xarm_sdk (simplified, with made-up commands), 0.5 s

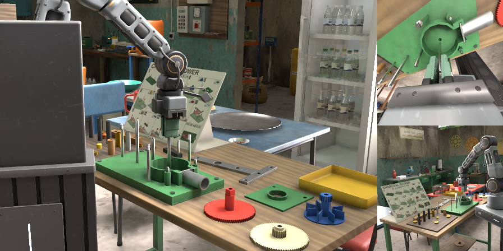R 125 -339 151, -1 1 -100, -97 -23 1, 9. Base. Camera -1087 -108 474, 95 -22 -24, -22 -97 1
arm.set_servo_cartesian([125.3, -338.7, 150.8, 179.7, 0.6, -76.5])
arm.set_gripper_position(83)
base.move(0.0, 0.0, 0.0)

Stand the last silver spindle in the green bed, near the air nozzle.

arm.set_servo_cartesian([124.5, -340.5, 131.7, 179.7, 0.1, -76.5])
arm.set_gripper_position(60)
